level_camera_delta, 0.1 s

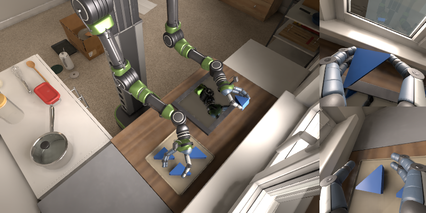R 69 908 224, -36 49 -79, -79 29 54, 83, tips 0 -51 146, 12 49 147, -12 49 147. L 438 839 548, 73 25 -64, -60 -22 -77, 71, tips 0 44 145, 12 -44 146, -12 -46 146. Base. Camera 1869, 0 85 53, 100 0 0

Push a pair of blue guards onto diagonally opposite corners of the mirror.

R540507514521504512501t500500500i500500500m500500500 L561520538517502502485t500486499i500513499m500512499 B500500500
